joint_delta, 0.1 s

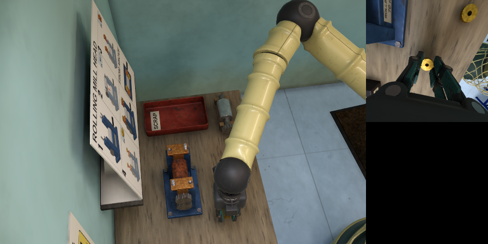R joints 138 63 42 115 -73 -79 -25, 639 -380 51, 0 0 -100, -92 39 0, 25. Torso joints 416. Camera 898 -49 1143, -22 -51 -84, -89 45 -4

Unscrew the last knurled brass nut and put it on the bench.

R479504500508482516553491 T501
